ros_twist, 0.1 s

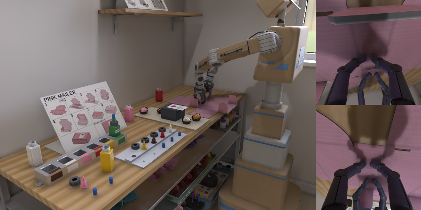R 506 -41 25, 12 28 -95, -99 -5 -13, 7, tips 0 -13 146, 0 11 146. L 491 49 20, 11 -38 -92, 99 4 10, 8, tips 0 13 146, 0 -12 147. Base. Camera -286 1677 578, 56 -77 -31, -81 -58 -1

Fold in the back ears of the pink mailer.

right_twist: {linear: {x: 0.000, y: 0.000, z: 0.000}, angular: {x: 0.00, y: 0.00, z: 0.00}}
right_gripper: {position: 0.010}
right_thumb: {thumb_x: 0.000, thumb_y: 0.000, thumb_z: 0.000}
right_index: {index_x: 0.000, index_y: 0.000, index_z: 0.000}
left_twist: {linear: {x: 0.000, y: 0.000, z: 0.000}, angular: {x: 0.00, y: 0.00, z: 0.00}}
left_gripper: {position: 0.016}
left_thumb: {thumb_x: 0.000, thumb_y: 0.000, thumb_z: 0.000}
left_index: {index_x: 0.000, index_y: 0.000, index_z: 0.000}
cmd_vel: {linear: {x: 0.000, y: 0.000}, angular: {z: 0.00}}
